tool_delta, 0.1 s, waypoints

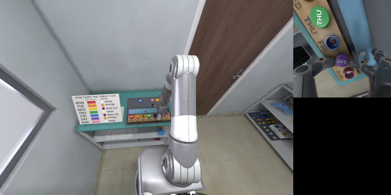R 143 869 515, 2 100 5, 39 -5 92, 33, tips 0 -30 157, 30 95 176, 0 27 159, -30 95 176. Base. Camera 921, 0 76 65, 100 0 0

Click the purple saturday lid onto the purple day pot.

R499500503500500500508t500495501i500500500m500505501r500501500 B501500500
